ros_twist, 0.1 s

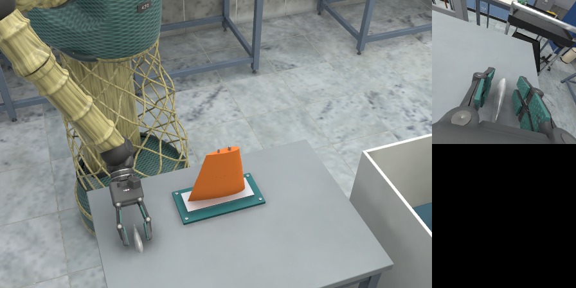R 725 -534 33, 71 -41 -57, -49 -87 1, 47. Camera 1422 -1007 1104, -49 55 -68, 74 67 0

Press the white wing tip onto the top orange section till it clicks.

twist: {linear: {x: 0.000, y: 0.003, z: -0.003}, angular: {x: 0.00, y: 0.00, z: 0.00}}
gripper: {position: 0.007}
